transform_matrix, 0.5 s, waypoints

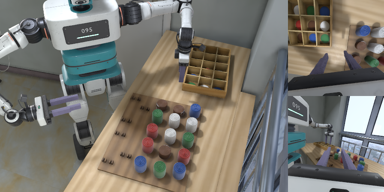R 398 -114 1041, -3 100 0, 100 3 0, 44. L 268 440 926, -1 1 -100, 92 -39 -1, 67. Base. Camera 1249 -84 1935, -65 21 -73, 31 95 0
right matrix: -0.001 0.999 -0.034 0.398 0.002 0.034 0.999 -0.114 1.000 0.001 -0.002 1.041; gripper: 0.044
left matrix: 0.386 0.922 -0.007 0.268 0.922 -0.386 0.008 0.440 0.004 -0.010 -1.000 0.926; gripper: 0.067
base: 0.000 0.000 0.000

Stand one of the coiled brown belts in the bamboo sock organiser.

right matrix: -0.001 1.000 -0.031 0.398 0.000 0.031 1.000 -0.114 1.000 0.001 0.000 1.040
left matrix: 0.314 0.949 0.001 0.330 0.949 -0.314 0.002 0.333 0.003 0.000 -1.000 0.903
